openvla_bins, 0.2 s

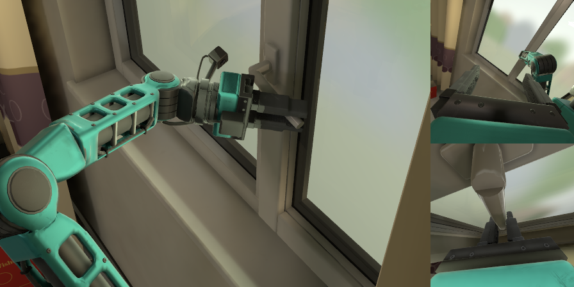R 124 -42 882, 99 14 0, 9 -63 -77, 21. L -472 130 636, 48 -55 69, 84 8 -53, 94. Camera 1907, -3 -74 -67

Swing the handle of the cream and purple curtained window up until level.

128 120 120 103 140 116 0 128 128 128 128 128 128 255
